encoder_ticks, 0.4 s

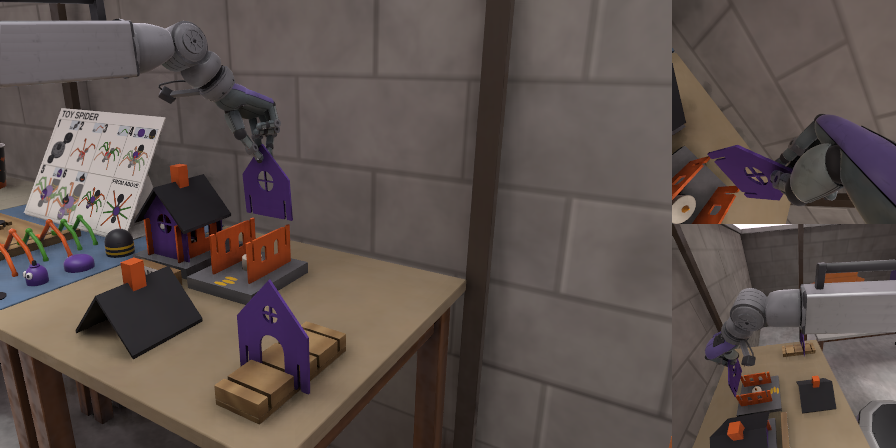R joints 31 92 291 -13 -50 -12, 798 -500 1010, -10 -34 -93, 93 -37 4, 0, tips 16 41 122, 20 56 121, 3 55 123, -8 31 78, -18 32 71. Torso joints 673. Base. Camera -149 -780 1192, 94 14 -31, 14 -99 -1
2406,3094,291,1899,1481,1914,0,16,41,122,20,56,121,3,55,123,-8,31,78,-18,32,71,673,0,0,2048

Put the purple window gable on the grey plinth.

2411,3097,301,1935,1448,1863,0,17,56,116,20,48,119,4,49,120,-9,31,78,-18,32,71,673,0,0,2048
